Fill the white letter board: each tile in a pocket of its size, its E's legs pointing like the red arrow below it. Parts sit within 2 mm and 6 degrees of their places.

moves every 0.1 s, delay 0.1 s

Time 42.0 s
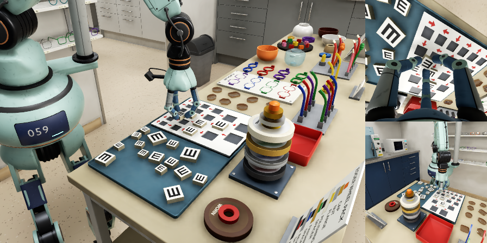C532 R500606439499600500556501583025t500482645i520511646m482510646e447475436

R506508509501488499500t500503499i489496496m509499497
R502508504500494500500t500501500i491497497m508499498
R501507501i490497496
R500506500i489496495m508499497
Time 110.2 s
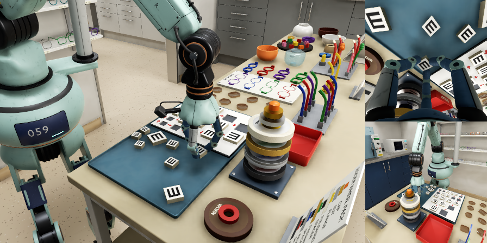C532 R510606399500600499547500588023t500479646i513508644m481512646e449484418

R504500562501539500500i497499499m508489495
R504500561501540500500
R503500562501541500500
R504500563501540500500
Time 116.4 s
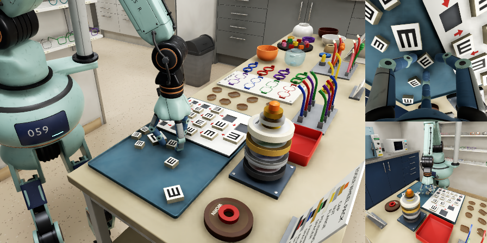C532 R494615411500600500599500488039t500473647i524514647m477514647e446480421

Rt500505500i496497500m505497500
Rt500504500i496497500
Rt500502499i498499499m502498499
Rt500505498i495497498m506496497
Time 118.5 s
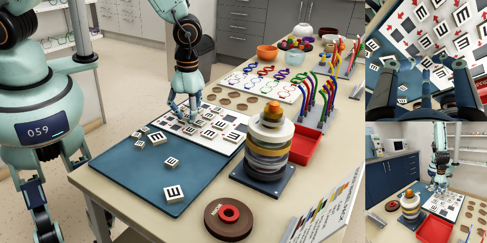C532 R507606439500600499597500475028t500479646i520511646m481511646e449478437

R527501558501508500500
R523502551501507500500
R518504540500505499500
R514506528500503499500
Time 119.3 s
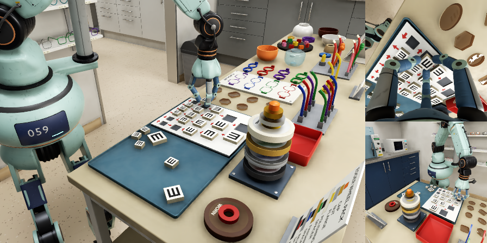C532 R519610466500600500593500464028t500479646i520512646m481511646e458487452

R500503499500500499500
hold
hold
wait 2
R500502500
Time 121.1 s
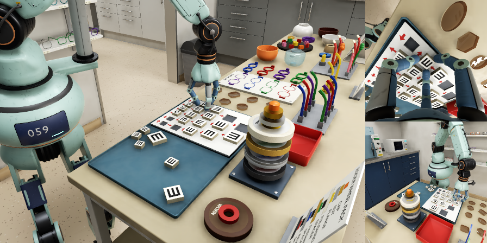C532 R519613466500600500593500464037t500474646i523514646m478513646e459489452

Rm499500500
R500499500t500499500m499500500
Rm499500500
R500499500
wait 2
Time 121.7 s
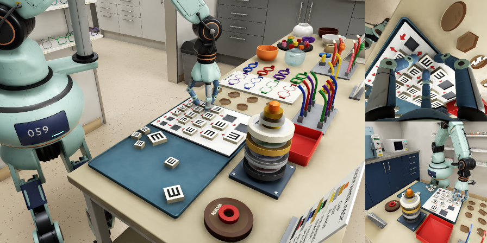C532 R519613466500600500593500464039t500473646i524514646m476514646e459488452

hold
R500497500
R500493500
R500489500
R499487499t500493500i506503500m494503500
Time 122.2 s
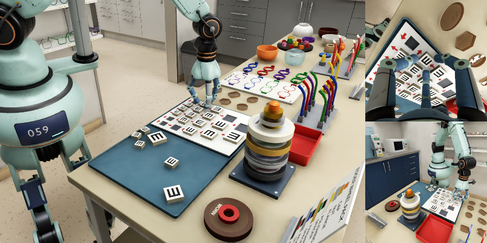C532 R519610466501600500593499464039t500473646i524514646m476514646e458487451

R495487495500498500500t500490500i509505500m492505500
R490488489500494500500
R482492478500489500500
R474496468500485501500m498501500
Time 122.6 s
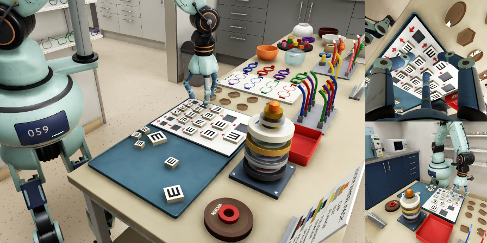C532 R514605461501600500596499473057t500463646i532518646m469518647e453481448

R466499459500480501500
R460500452500476500500
R457500448500474500500
R457501448499474501500
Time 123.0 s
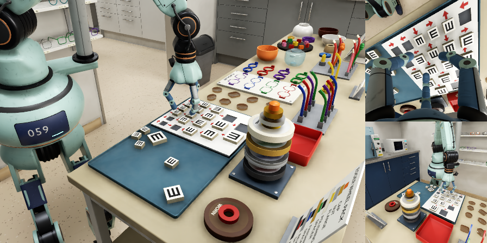C532 R498605440501600501600499507058t500463646i532519646m468518647e444473437

R463505455499477501500
R468509461500481501500
R477512471500486501500
R485512481499490500500
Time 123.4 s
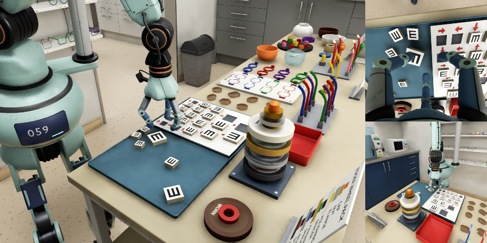C532 R484608423500600501594499535058t500463646i532519646m468518647e439471427

R492510491499495500500
R497507497
hold
hold
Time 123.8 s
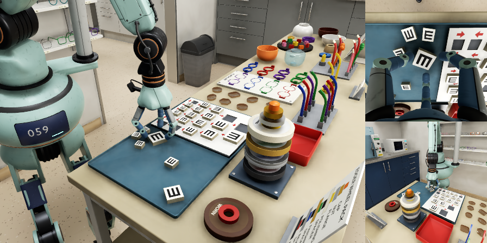C532 R482612421500600500592500539058t500463646i532519646m468518647e440472426

hold
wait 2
R500504500
R500507500
R500507500
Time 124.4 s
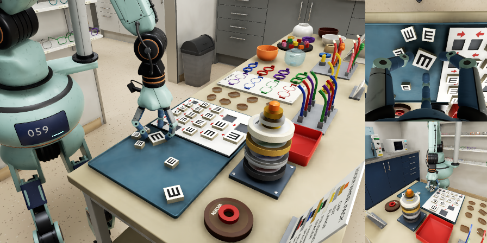C532 R482613421500600500592500539058t500463646i532519646m468518647e441473425

R500505500t500504500i496498500m504498500
R500503500
R500502500t500504500i496498500m504498500
Rt500504500i496498500m503498500
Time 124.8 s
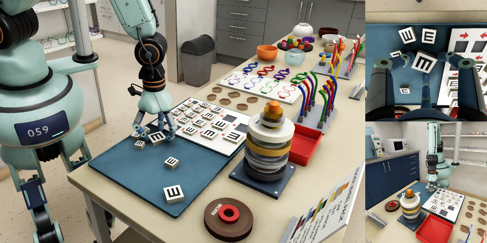C532 R482615421500600500592500539052t500466646i530517646m471517647e442474425

Rt500502500i497498499m504498499
Rt500505499i493496498m508495498
Rt500508498i489494496m511493496
Rm511494496
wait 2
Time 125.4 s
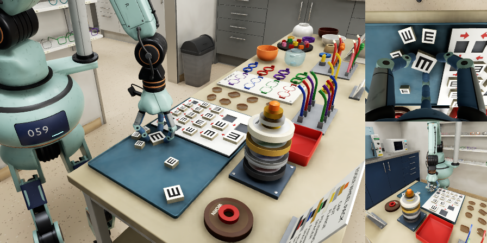C532 R482615421500600500592500539048t500468646i528516646m472516646e443474425

R500497500
R500493500
R500488500
R501485500
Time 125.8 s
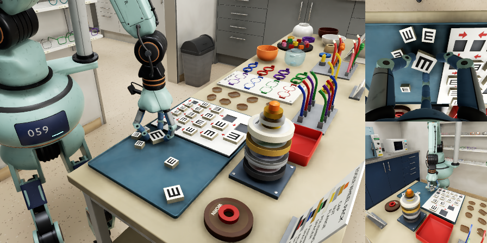C532 R482612421500600500592500539048t500468646i528516646m472516646e441472426

R505484501500502501500
R512486502500505501500
R523491504500511500500
R533496505500517500500
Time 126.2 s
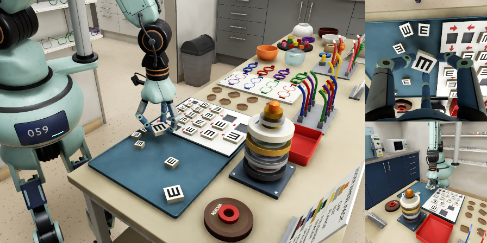C532 R487606422500600500595500531048t500468646i528516646m472516646e440471427

R545499506500522500500
R554500508500527500500
R558501508500529499500
R560501509499530499500
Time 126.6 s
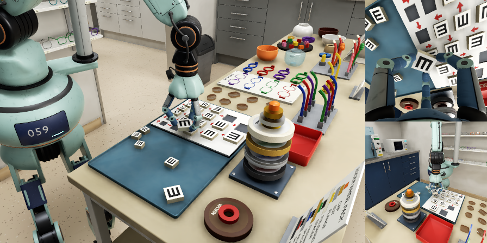C532 R509606425499600500600501493048t500468646i528516646m472516646e450480430

R559500509499530499500
R558500509500529499500
R555501508500527499500
R550502507500525499500
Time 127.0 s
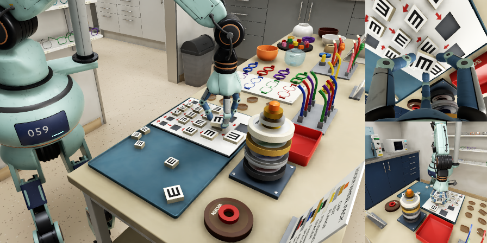C532 R534606429499600500587501451048t500468646i528516646m472516646e462496434

R539504505500520499500
R527507503500513499500
R516508502500508499500
R507509501
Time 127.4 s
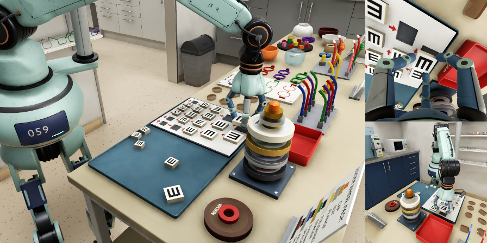C532 R546608431499600500575501434048t500468646i528516646m472516646e467508436

R502507500
R500505500
R500502500
hold
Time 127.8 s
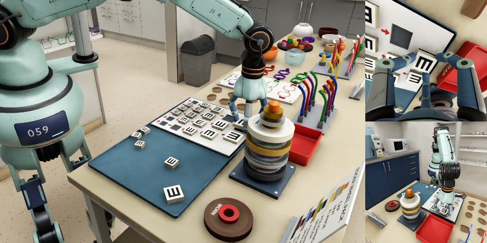C532 R547611431500600500574501433048t500468646i528516646m472516646e469512436

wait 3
R500502499
R500504499
R500504500t500507497i491496497m510496497
R500504500t500506498i493497498m508497498
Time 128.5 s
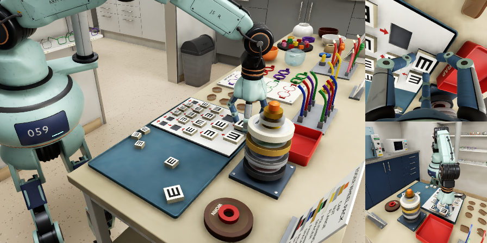C532 R547612431500600500574501433048t500468646i528516646m472516646e469512436

R500503500t500502499i498499499m503499499
R500502500t500499500i501500500m499500500
R500500500t500496501i502501500m497501500
Ri502501500
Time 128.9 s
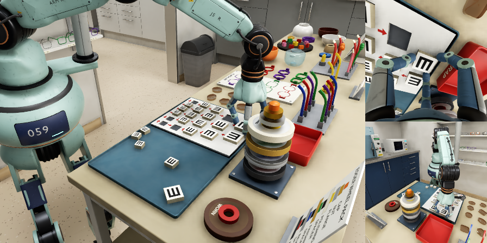C532 R547613431500600500574500433051t500467646i529517646m471517646e469513436

R500499500
Rt500499500m498501500
Rt500499500i501501500
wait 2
R500497500
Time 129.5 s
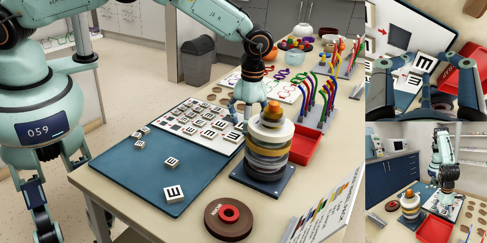C532 R547613431500600500574500433057t500464647i531518646m468518646e469513436

R500493500
R500489500
R499487499t500501500
R496486495500498500500t500504499i496498499m505497499
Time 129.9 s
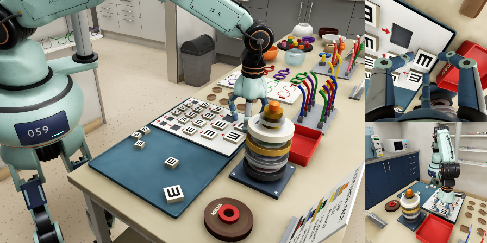C532 R547608431500600500574500433057t500464647i532518646m468518646e468510436

R491488489500496500500t500502500i498499501m502499500
R483492479500492500500t500503499i496498499m504498499
R475496470500489501500t500500501i500500501m500501501
R468498460500485500500
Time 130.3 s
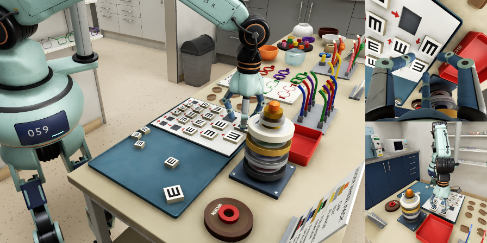C532 R540605422500600500581500441050t500467646i529517646m472516646e464502431

R462500453500483500500
R459500451500482500500
R459500450500481501500
R458499449500481501500
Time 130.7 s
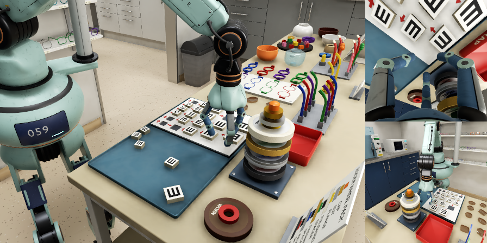C532 R523605401500600500594500466052t500466647i530517647m471518647e455491419

R459500450500482500500
R460501450500481500500
R460502451499481501500
R465505456499484501500
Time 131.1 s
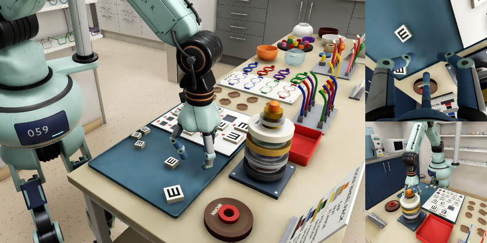C532 R505605379500600500600500494052t500466647i530517647m471518647e445487408

R471509464500487500500
R478511473500490500500
R485512483499493501500
R493510491499496501500
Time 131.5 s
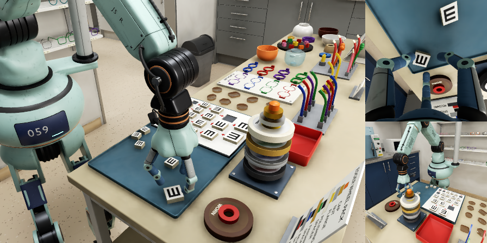C532 R495610366500600500600500509052t500466647i530517647m471518647e442488401

R498507497
R500503500500500500500
hold
R500500500
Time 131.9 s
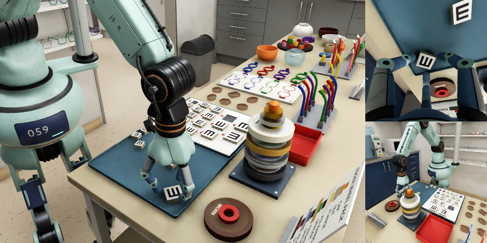C532 R495611365500600500599500511052t500466647i530517647m471518647e442489401

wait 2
R500503500
R500506500
R501507499
R501506499t500507500i495497500m505497500
R500504500
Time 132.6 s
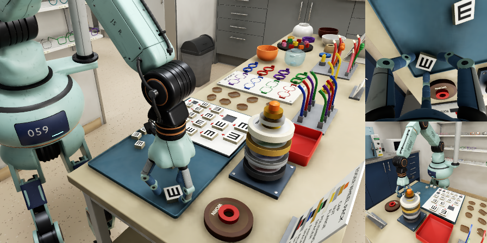C532 R495614365500600500599500511052t500466647i530517647m471518647e443491400

R500502500t500506500i495497500m505497500
Rt500502499i498499499m502498499
Rt500505498i494497498m506496498
Rt500508497i490495496m510494496
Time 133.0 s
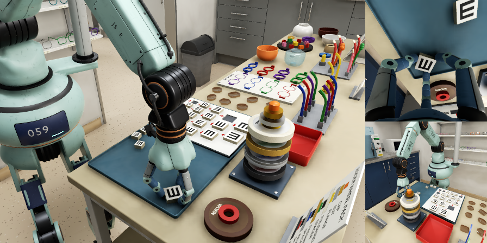C532 R495615365500600500599500511042t500472647i526515647m474515647e443491400

Rt500509497i488494496m512494496
Ri489494496
Rt500504498i493497498m508496497
hold
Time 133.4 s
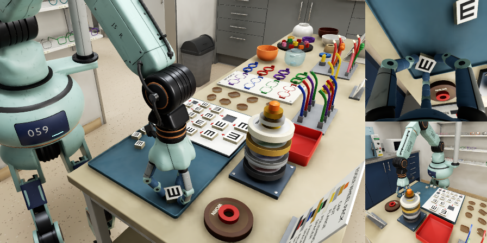C532 R495615365500600500599500511039t500475646i525514646m475515647e443491400

R500497500m509496497
R500493500
R500488500t500506498i491497497m510495496
R500485501500501500500i490496497m512494496
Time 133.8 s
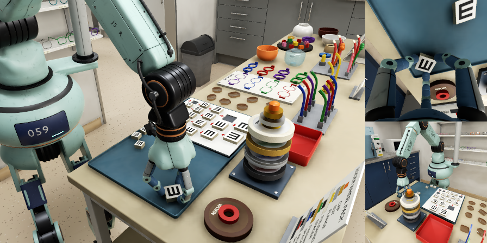C532 R495613365500600500599500511039t500474646i525514646m475515647e442490401

R502484505500504500500t500507498i490496496m512494495
R505486510500509500500
R510491519500517500500
R516496529500525500500
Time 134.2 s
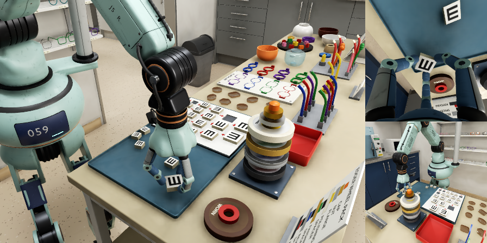C532 R496606368500600500600500500039t500475646i525513646m475514646e442486404

R522499538500534500500
R526500546500541500500
R528500551500545500500
R528500552500546500500
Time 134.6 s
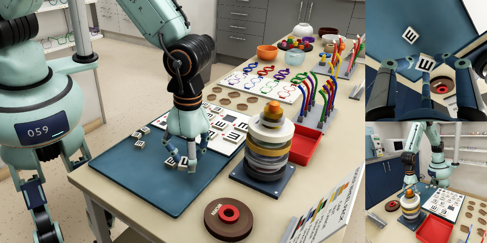C532 R505606383500600500590500456039t500475646i525514646m475514646e446485411

R528500552500547500500
R528500551500547499500
R528500552500547499500
R528500551500547499500i489497497
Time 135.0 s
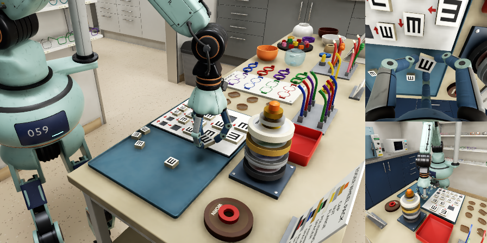C532 R518606409500600499533499405039t500475646i525514646m475514646e454488425

R529501553500548500500
R529500551500546500500
R526501547500543499500
R522502542500538499500
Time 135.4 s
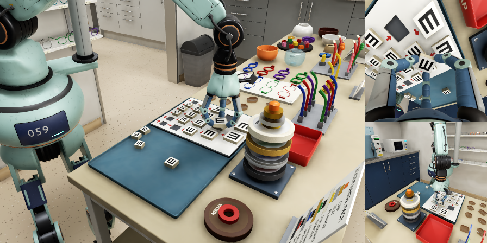C532 R531606432499600499464499407039t500475646i524514646m475514646e461494436

R517504532501530499500
R513506523501521499500
R508508513500513499500t500506498m513495495
R503509506500506500500
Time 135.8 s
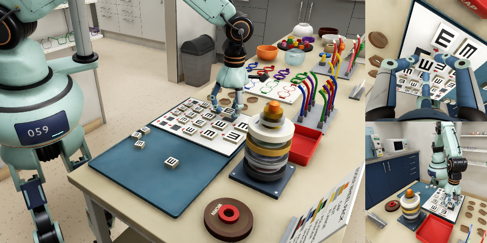C532 R538608445500600500430500428039t500475646i524514646m475514646e464499442

R501508502
R500505500
hold
hold
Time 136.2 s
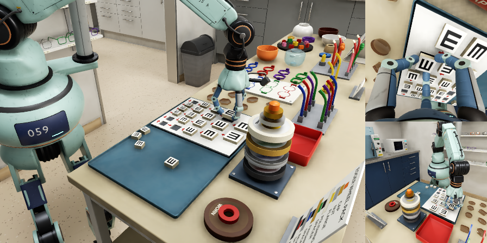C532 R538611446500600500428500431039t500475646i525514646m475515646e465501442

hold
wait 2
R500502500500499500500
R500504500500498500500
R500505500500498500500
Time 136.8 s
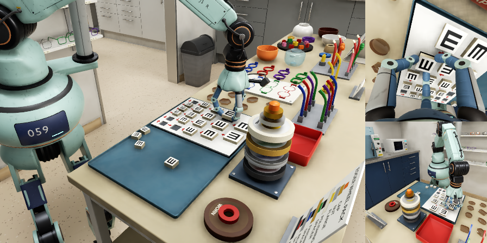C532 R538612446500600500429500429039t500475646i525514646m475515646e465501442

R500505500t500504499i491497497m509496497
R500503500t500501499i497499499m503499499
R500502500t500499500i501501500m499501500
R500500500t500497500i503502500m498502500
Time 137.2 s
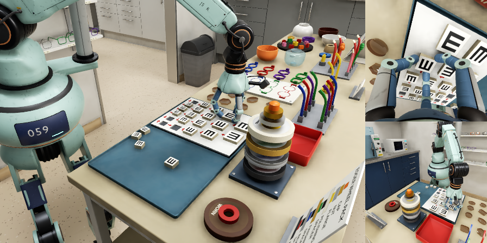C532 R538613446500600500430500429041t500474646i525515646m474515646e466502442

R500499500t500495500i504502500m496502500
hold
Rt500496500m499501500
Rt500497500
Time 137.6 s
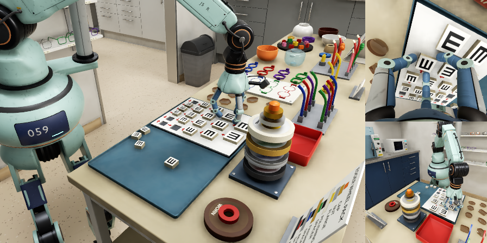C532 R538613446500600500430500429050t500469646i529517646m471517646e466502442

hold
R500499500t500498500m500499500
R500497500
R500494500
R500490500
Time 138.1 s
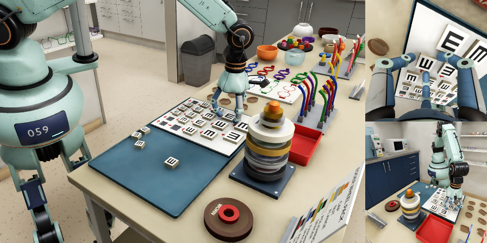C532 R538612446500600500430500429051t500466646i529517646m471517646e465501442

R499486500500499500500t500504500i496498500m504498500
R497486497500495500500
R494488493500489500500i496498500m504498500
R489492487500481500500t500500501i499500500m501499500
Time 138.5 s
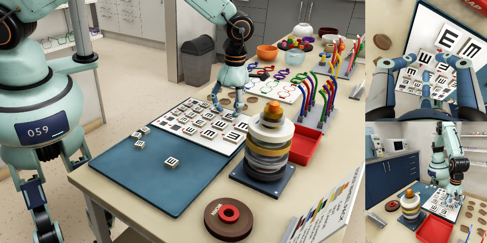C532 R537606444500600500436500423044t500470646i526515646m474515646e463497441

R485496482500473500500t500503499i495497498m505497498
R480498477500464500500t500502500i499499500m501499500
R476499473500457500500t500503499i497498499m504498499
R474500469500453501500t500501501i501501501m499501501
